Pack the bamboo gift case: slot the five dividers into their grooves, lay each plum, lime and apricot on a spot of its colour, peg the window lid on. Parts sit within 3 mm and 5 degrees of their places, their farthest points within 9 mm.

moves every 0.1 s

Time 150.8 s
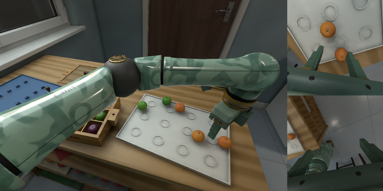C541 R633542281500600500590500456110e625514214 L563597312499600500584501555054e488545317 E526541

L533508493500500499500
L519509496
L508506499
hold
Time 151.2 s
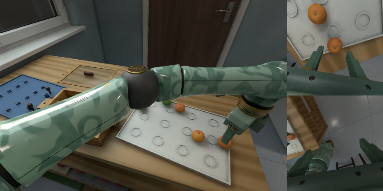C541 R633542281500600500590500456110e625514214 L570601311499600500584501555054e498547309 E526541

L499500501
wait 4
L499499500
hold
hold
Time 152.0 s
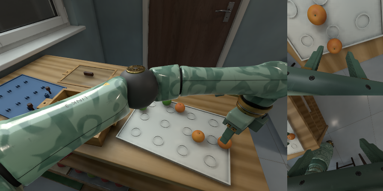C541 R633542281500600500590500456110e625514214 L570601311500600500584500555054e497547309 E526541

hold
L499504500500500500497
L499509500500500500496
L499513499
